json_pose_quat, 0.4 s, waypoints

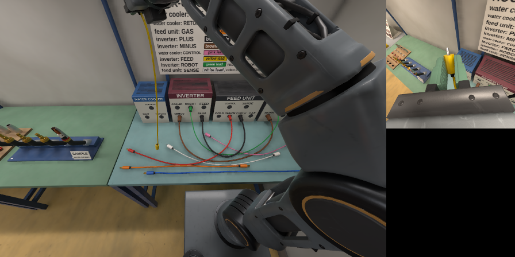R 425 280 592, 76 58 -30, 60 -80 0, 16. Base. Camera 17 164 628, 65 -2 -76, -3 -100 0
{"arm": {"position": [0.425, 0.280, 0.592], "rotation": [0.189, -0.765, -0.255, -0.561], "gripper": 0.016}, "base": [0.000, 0.000, 0.000]}

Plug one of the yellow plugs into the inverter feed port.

{"arm": {"position": [0.433, 0.180, 0.597], "rotation": [0.130, -0.787, -0.176, -0.577], "gripper": 0.000}}
